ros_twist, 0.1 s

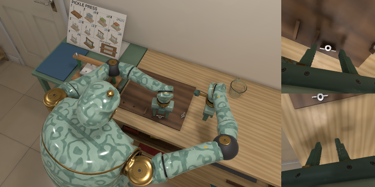R 572 -289 102, 0 0 -100, 95 30 0, 35. L 456 -87 46, -1 1 -100, 46 -89 -1, 56. Base. Camera -133 -387 1123, 47 36 -81, 63 -78 2

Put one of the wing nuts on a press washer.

right_twist: {linear: {x: 0.000, y: 0.000, z: 0.000}, angular: {x: 0.00, y: 0.00, z: 0.00}}
right_gripper: {position: 0.035}
left_twist: {linear: {x: -0.003, y: 0.000, z: -0.043}, angular: {x: 0.00, y: 0.00, z: 0.00}}
left_gripper: {position: 0.056}
cmd_vel: {linear: {x: 0.000, y: 0.000}, angular: {z: 0.00}}
